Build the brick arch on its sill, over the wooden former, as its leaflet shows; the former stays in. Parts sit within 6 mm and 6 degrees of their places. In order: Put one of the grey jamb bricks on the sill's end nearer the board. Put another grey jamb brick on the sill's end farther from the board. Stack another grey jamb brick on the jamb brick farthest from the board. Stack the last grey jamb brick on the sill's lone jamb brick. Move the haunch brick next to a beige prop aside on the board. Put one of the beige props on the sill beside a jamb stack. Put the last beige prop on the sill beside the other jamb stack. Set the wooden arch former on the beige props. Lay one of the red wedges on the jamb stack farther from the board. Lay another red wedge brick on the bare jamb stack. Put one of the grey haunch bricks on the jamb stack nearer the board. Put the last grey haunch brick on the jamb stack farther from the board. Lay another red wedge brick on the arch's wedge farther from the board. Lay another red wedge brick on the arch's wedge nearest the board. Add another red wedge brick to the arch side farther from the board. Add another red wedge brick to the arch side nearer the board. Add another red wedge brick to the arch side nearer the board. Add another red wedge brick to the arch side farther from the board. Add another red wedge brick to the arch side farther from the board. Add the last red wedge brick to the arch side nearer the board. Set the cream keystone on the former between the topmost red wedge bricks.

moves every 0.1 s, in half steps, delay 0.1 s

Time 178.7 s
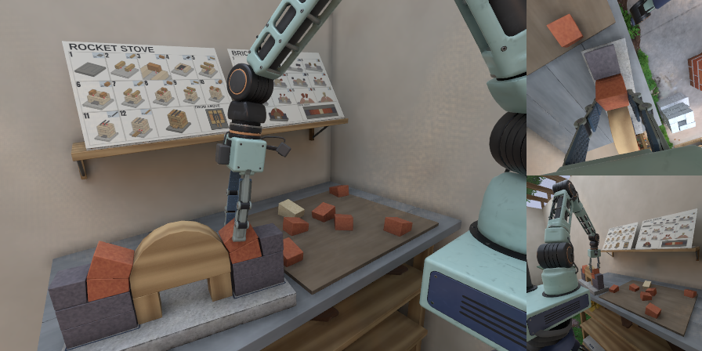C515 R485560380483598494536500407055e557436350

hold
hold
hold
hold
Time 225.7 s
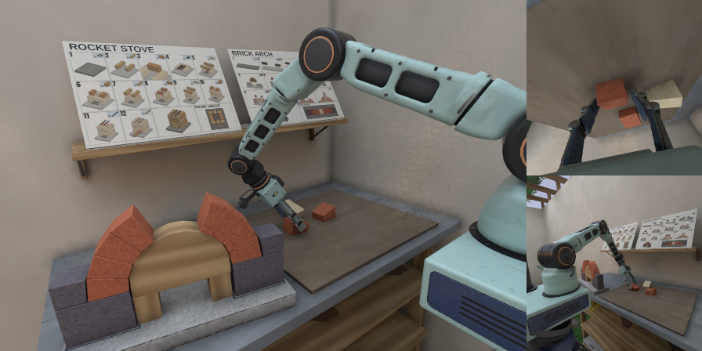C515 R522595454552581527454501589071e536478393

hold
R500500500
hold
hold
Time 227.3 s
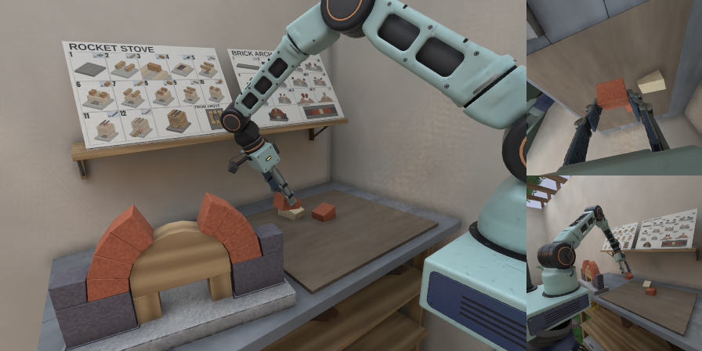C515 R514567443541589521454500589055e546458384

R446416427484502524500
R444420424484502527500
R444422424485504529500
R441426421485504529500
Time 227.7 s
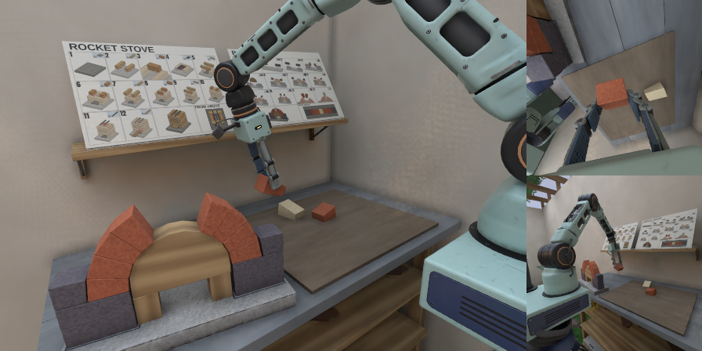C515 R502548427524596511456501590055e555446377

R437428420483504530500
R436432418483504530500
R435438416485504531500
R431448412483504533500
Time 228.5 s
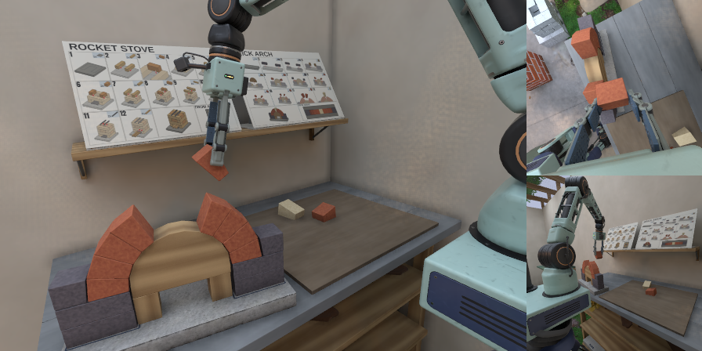C515 R473524390477597488461502592055e568435366

R429530416489504530500
R442540434492504522500
R457540452494502515500
R471532469496500511500
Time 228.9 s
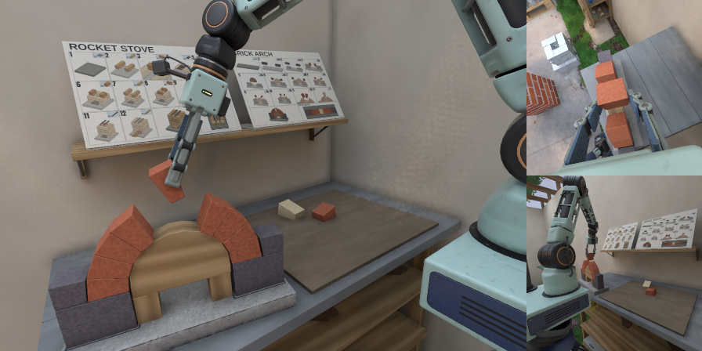C515 R458529373458589483463500593055e567434364

R483524483
R491518492500500503500
R495512497
R499504498
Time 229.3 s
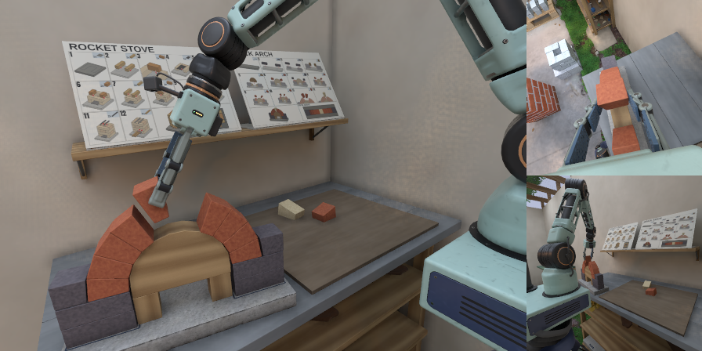C515 R453535368453586482463500593055e564436365

hold
hold
R496512498
R492524496498502501500
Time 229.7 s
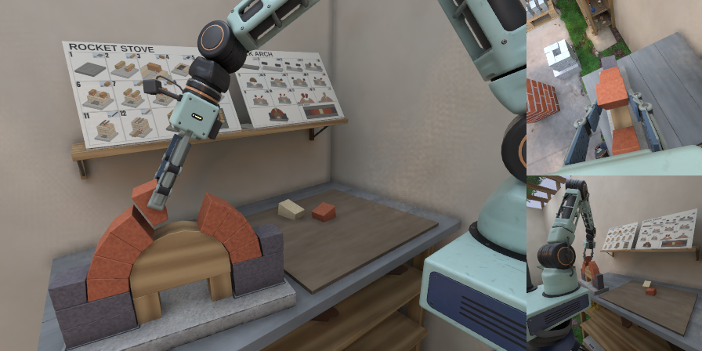C515 R453536368453586482463500593055e564436365

R495528497
R499522498500500500500
R500516500
R500512500
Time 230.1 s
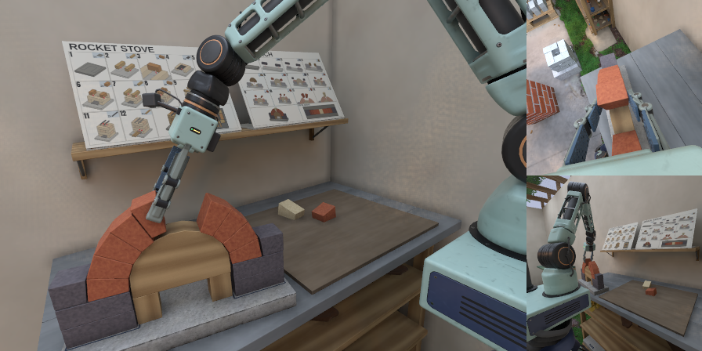C515 R452542367453586482464500593055e561438367

R497508500
R496508498
hold
R496506498498500501516
hold
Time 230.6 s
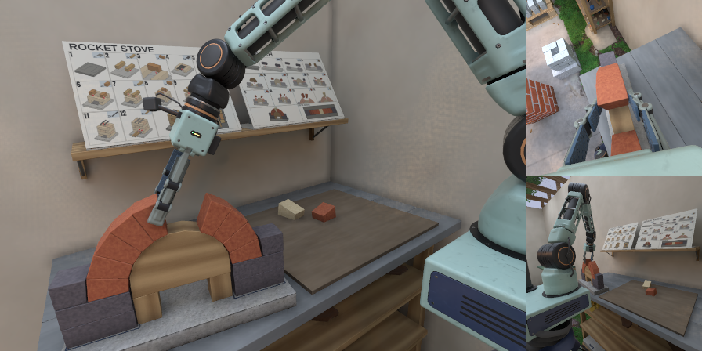C515 R452543367453587482464500593055e560439368

hold
hold
hold
hold
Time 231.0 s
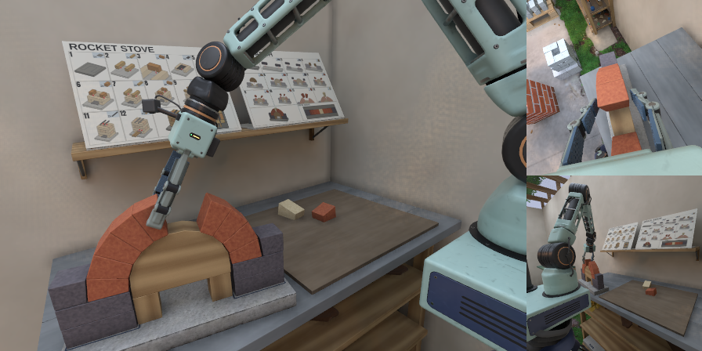C515 R451544367453586481464501593071e560439368

R508484504
R519466507
R526452509
R532448513
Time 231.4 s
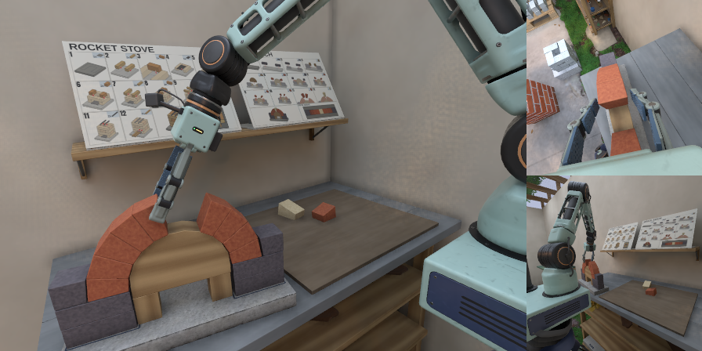C515 R453540368453586481464500593071e563437367

R538454520
R546462532500498500500
R558478550
R571494568498496501500
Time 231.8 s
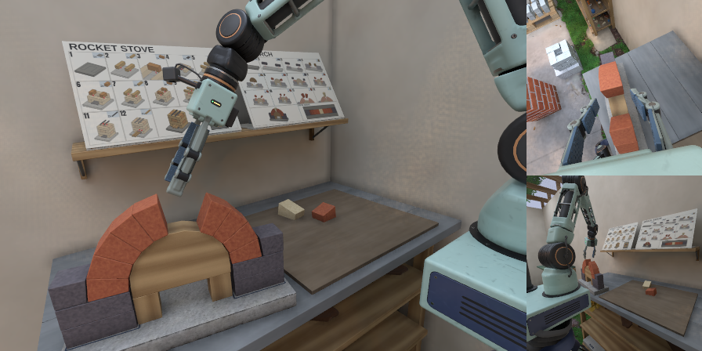C515 R462530372452586481464500593071e573432364

R577510582497494503500
R577520584497494503500
R577528584498494504500
R574530584498492504500e517506530
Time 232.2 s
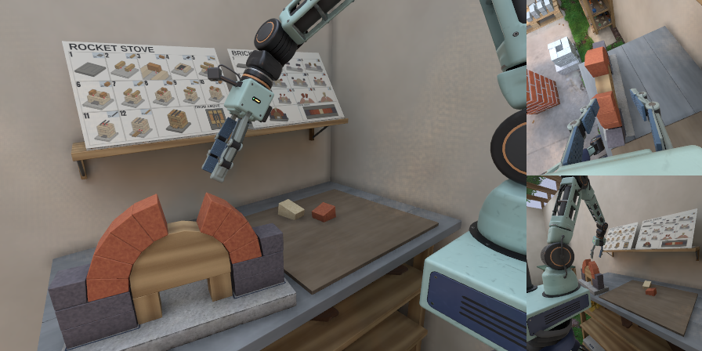C515 R478531389451584478460501592071e581431366

R575536586497492503500
R572538586500492503500
R572540586500494503500
R571540584498494504500
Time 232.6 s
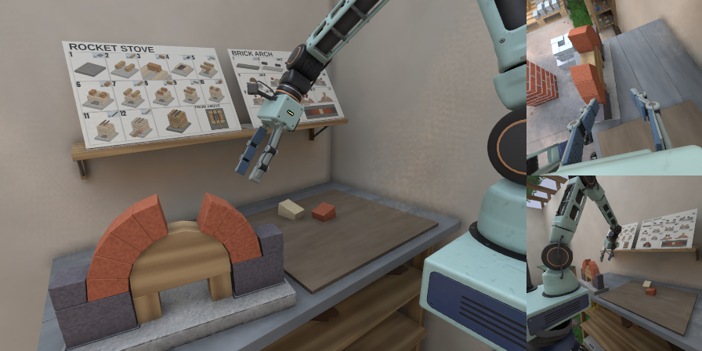C515 R495538408449582474455500589071e585433375

R571544584497494503500
R568544584497494503500
R568544584498492504500
R570546582498492504500
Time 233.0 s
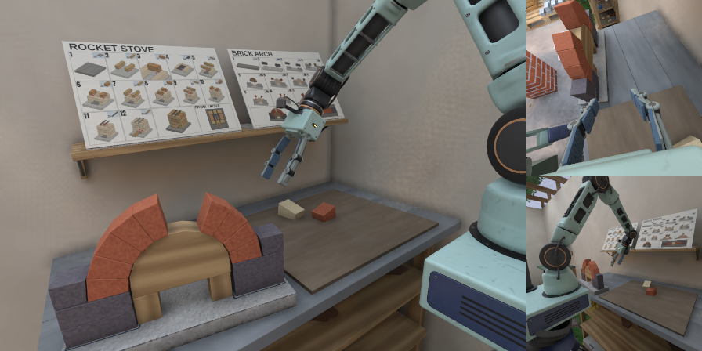C515 R510547426448580470451501587071e590440389

R570548582498494504500
R567548582498494504500
R567548582498494504500
R567550582498494504500
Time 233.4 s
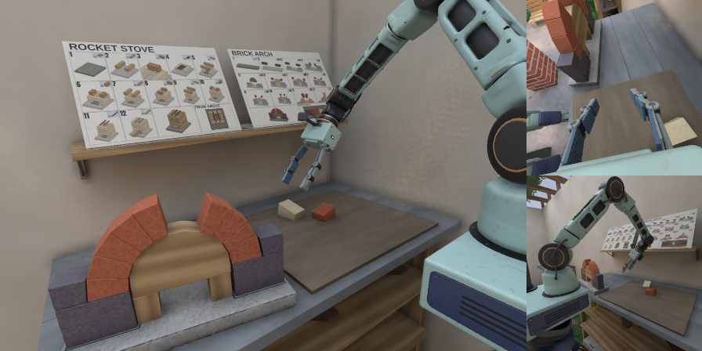C515 R526558444447577465446500584071e596452404

R566552581498496504500
R564554579498496504500
R564556579500494503500
R559556573500494503500
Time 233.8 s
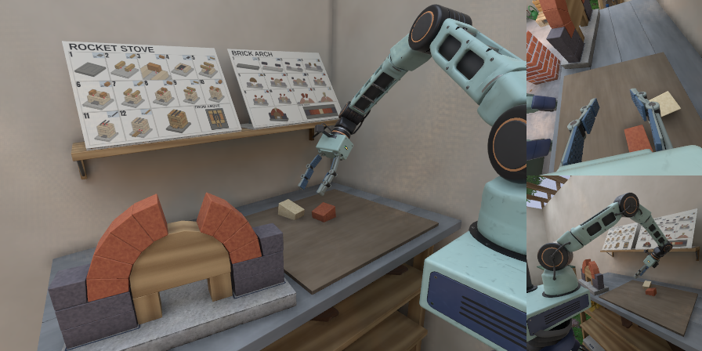C515 R541569462446575461442500582071e602469418

R545550559
R535542544498500501500
R520530527500500500500
R511524517
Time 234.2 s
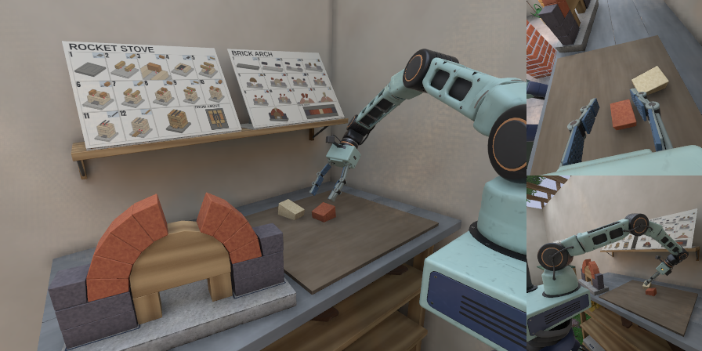C515 R552580475446573459439500580071e604489426

R505516509
R502512506501500502500
hold
hold
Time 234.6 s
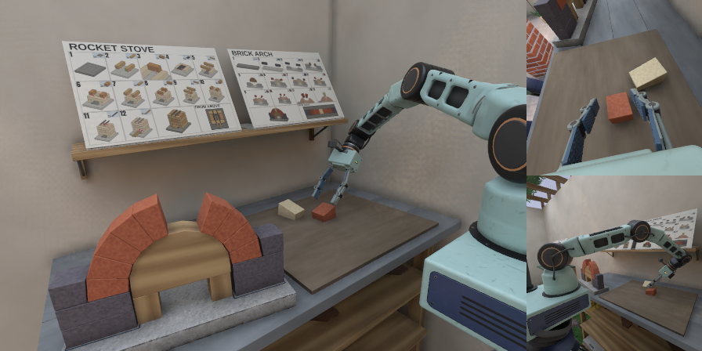C515 R553584477446573459439500579071e604495428

hold
hold
R498520501499500498500
R496538501
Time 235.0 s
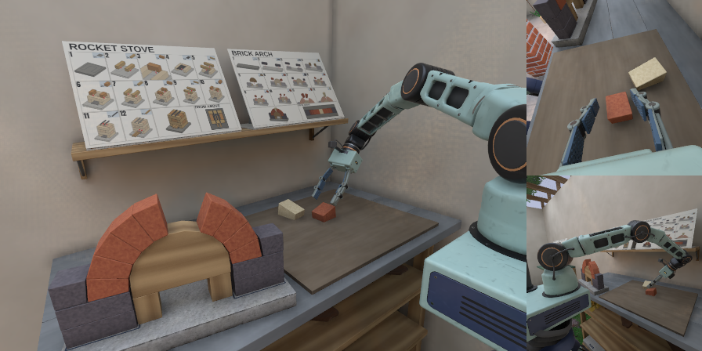C515 R553584477445573459439499579071e604494428

R496546501497500500500
R498542501
R500534500
R500522500
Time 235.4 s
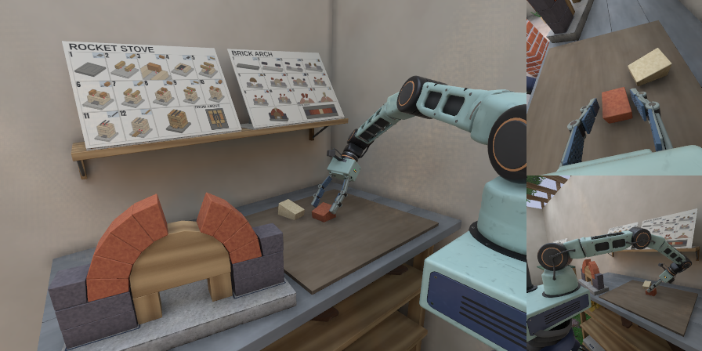C515 R553593478446573458439501579071e603502429

hold
R500502500
R500500500500502500475
hold
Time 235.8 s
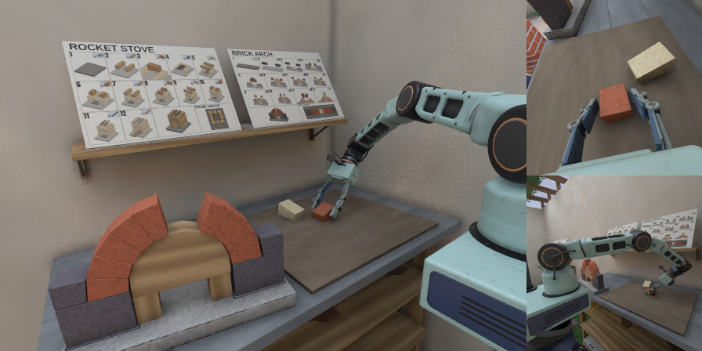C515 R553596478446573458439501579071e603504430

hold
hold
hold
hold
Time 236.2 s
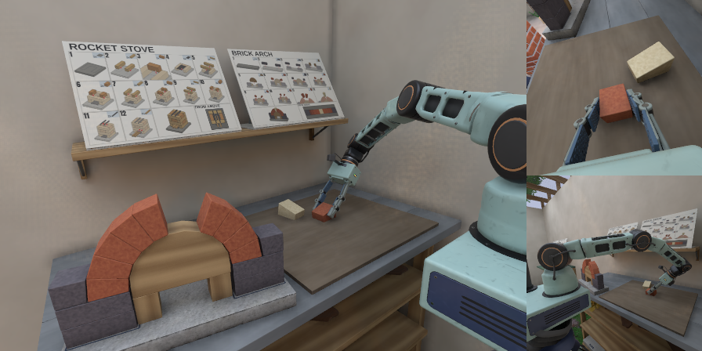C515 R553596478445573458440501580055e603504429

hold
hold
R500480500
R499460498
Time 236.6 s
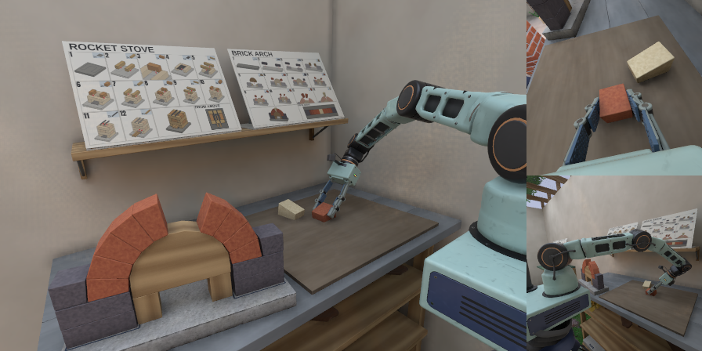C515 R553596478446573458440501580055e603504429

R494442492502500499500
R486432483503500497500
R469422466505502493500e485394470
R452420446507502489500
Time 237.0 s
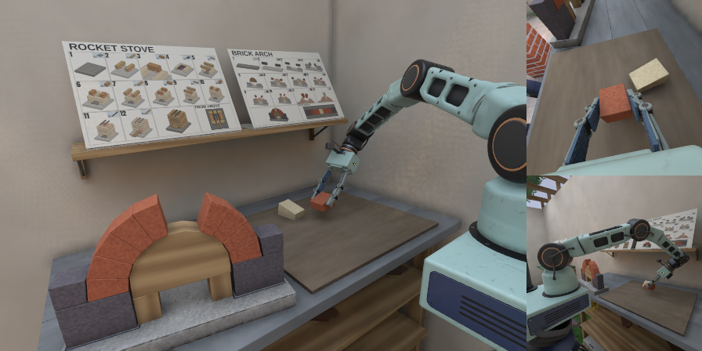C515 R550583475446574460440500580055e603492427

R443424433510502487500
R439428431508504485500
R438432430510504484500
R435436426511504483500
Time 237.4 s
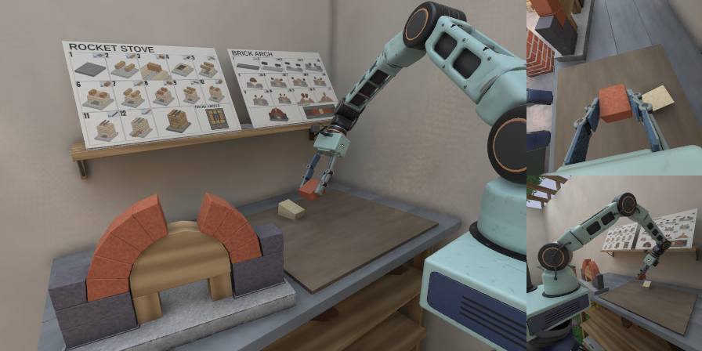C515 R537567461454582467443501582055e597465415

R437438425511506483500
R435438426510506481500
R434440425510504481500
R431442422510504481500
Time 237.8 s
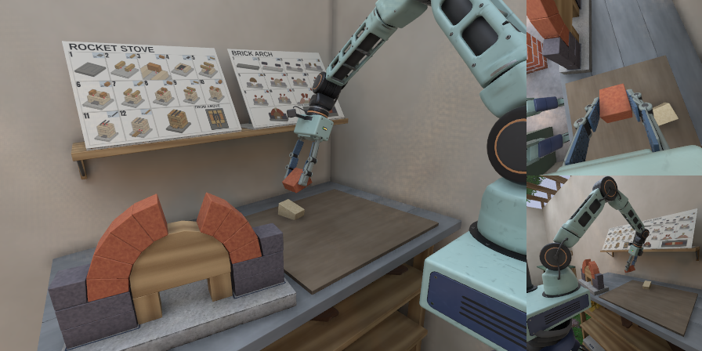C515 R523553445465591477447501585055e587446397

R431444422512506480500
R431446422512506480500
R431446422510506478500
R431448422510506478500
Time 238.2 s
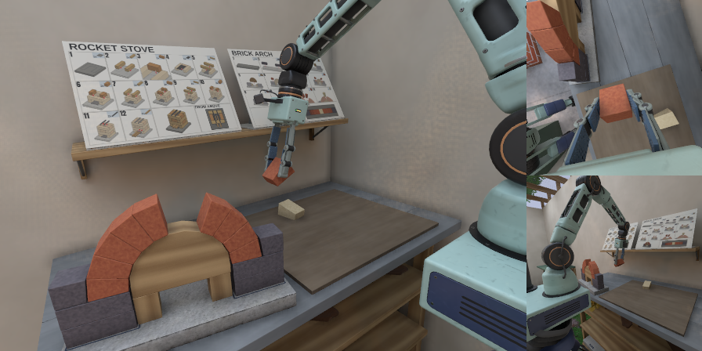C515 R508541428480597487451501587055e578437380

R430450420512506477500
R432454419512506477500
R430458418512508477500
R427460417510508478500
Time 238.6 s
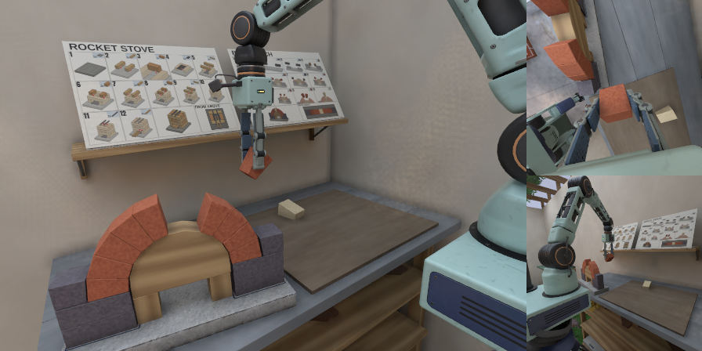C515 R492531410498600497455502589055e569436370

R428464414512506477500
R430472415512506477500
R429484413511506475500
R432498413511506475500
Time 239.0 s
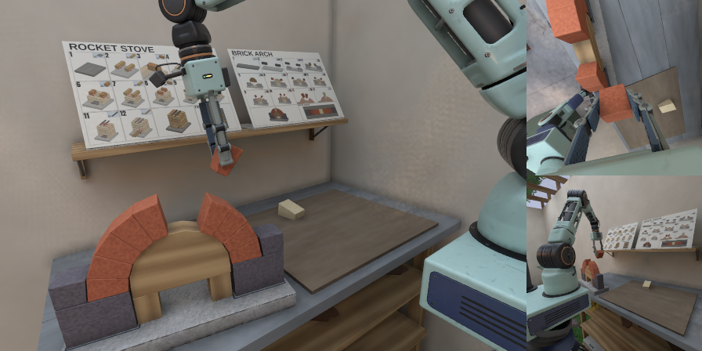C515 R476524391517598506460501592055e552442365

R443518423509504479500
R457534434509504482500
R474546454507502486500
R486550468504500492500
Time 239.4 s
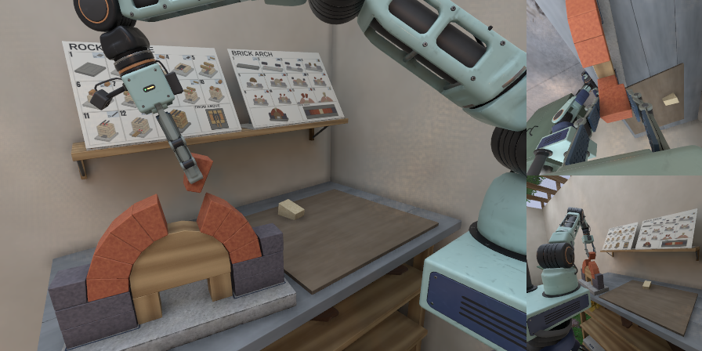C515 R464530375534593513463500593055e529461357

R496540480502500496500
R499528490502500499500
R502518496502500499500
R502512499
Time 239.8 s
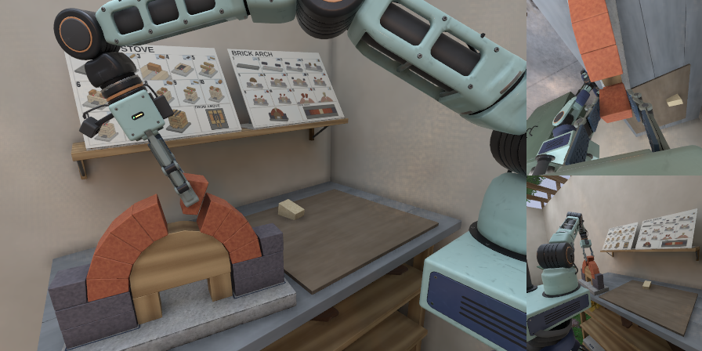C515 R464537372536592514463500593055e527463355

hold
hold
hold
R501514502
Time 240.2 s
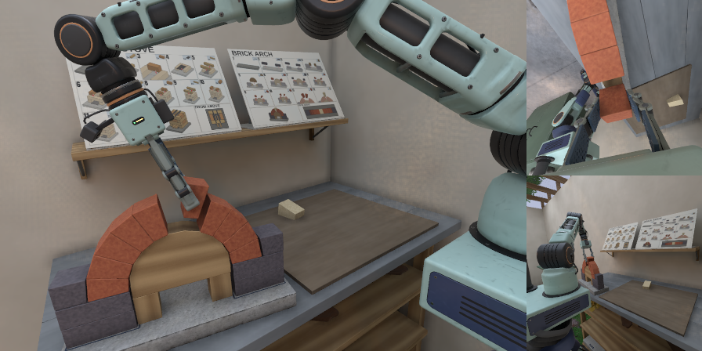C515 R464538372536592514463500593055e527464355

R501528504
R501528504
R501520502
R502512499
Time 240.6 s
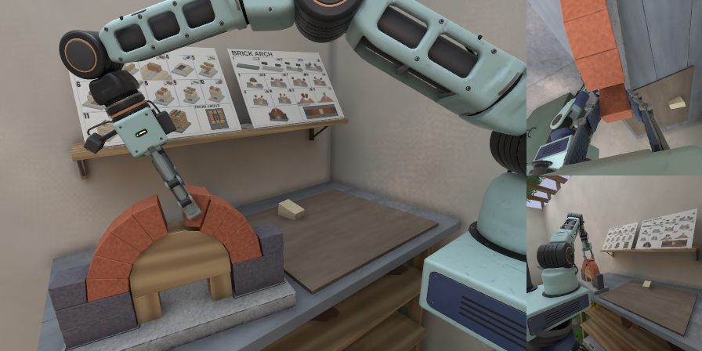C515 R464543372536592514463500593055e526464356

R500506500
R501504502
R503504500498500501516
hold
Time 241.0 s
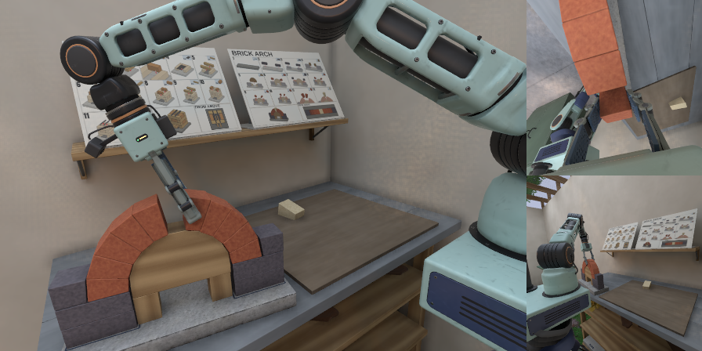C515 R464545372536592514464500593055e526465356

R501500502501500502500
hold
hold
hold
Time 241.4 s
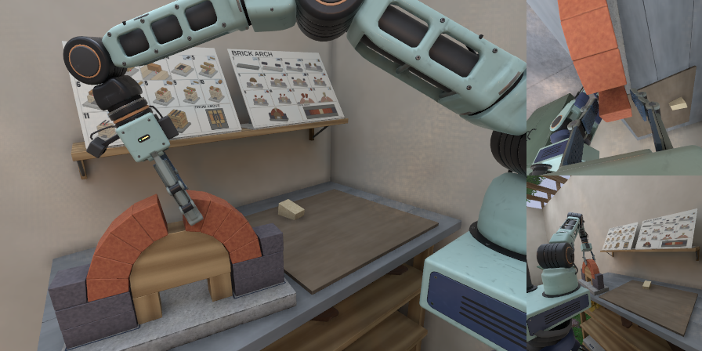C515 R465545372535592514464500593071e527464356

R499480498
R499460498
R500444500
R501438502
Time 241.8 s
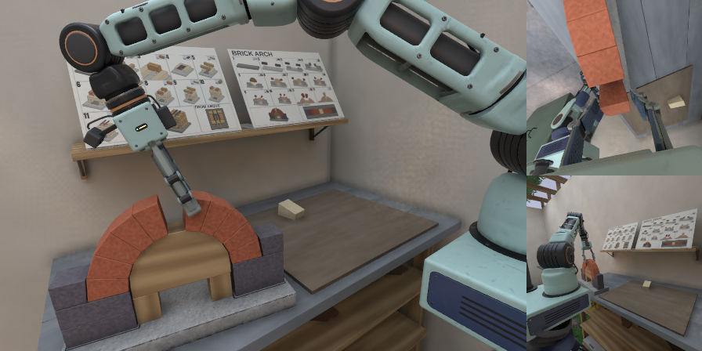C515 R464539372535593514464500593071e527463356

R505438506
R512446514498502501500
R523468536498508504500
R535492557499516508500
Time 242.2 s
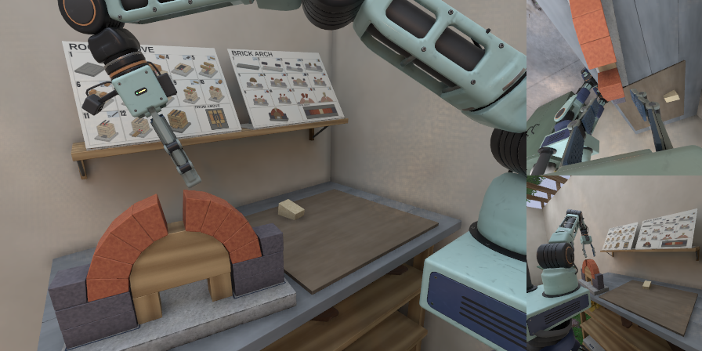C515 R467527376534593513466500594071e531459357

R547514578498522513500
R556528591496526514500
R557540598497528515500
R554548598497530515500
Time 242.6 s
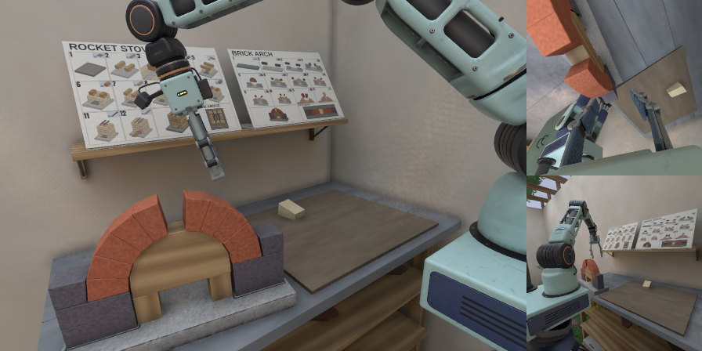C515 R479532395526596505484499599071e544449366

R553550594499532517500e543478529
R552552592500530516500
R552552592503530516500
R552556595501530517500
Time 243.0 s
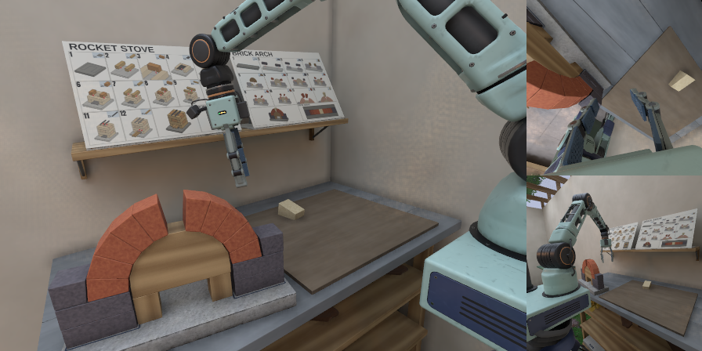C515 R489543413516599500505499600071e550446371

R550556594501530517500
R550558594503532516500
R548556593504530515500
R548556593504530515500
